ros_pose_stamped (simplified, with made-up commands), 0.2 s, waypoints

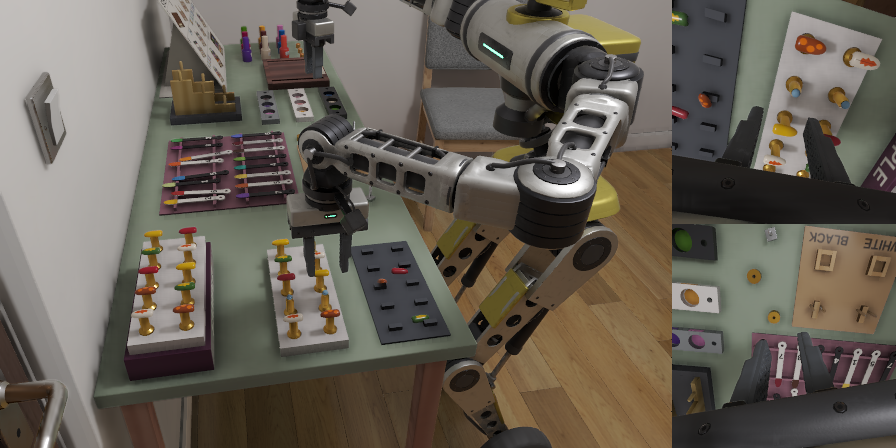R 360 -349 182, 0 0 -100, -26 97 0, 27. L 468 229 86, 0 1 -100, 100 -4 0, 41. Base. Camera 627 886 636, -21 -79 -57, -97 25 1
right_pose: {position: {x: 0.3604, y: -0.3495, z: 0.1822}, orientation: {x: -0.130, y: 0.991, z: 0.000, w: 0.001}}
right_gripper: {position: 0.0274}
left_pose: {position: {x: 0.4685, y: 0.2289, z: 0.0863}, orientation: {x: -0.722, y: -0.692, z: -0.003, w: 0.001}}
left_gripper: {position: 0.0408}
base: {forward: 0.0000, left: 0.0000, turn_left: 0.000}

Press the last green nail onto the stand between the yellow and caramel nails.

right_pose: {position: {x: 0.3602, y: -0.3497, z: 0.1823}, orientation: {x: -0.130, y: 0.991, z: 0.000, w: 0.001}}
left_pose: {position: {x: 0.4198, y: 0.2522, z: 0.0863}, orientation: {x: -0.713, y: -0.701, z: 0.000, w: 0.005}}
base: {forward: -0.0001, left: 0.0000, turn_left: 0.000}
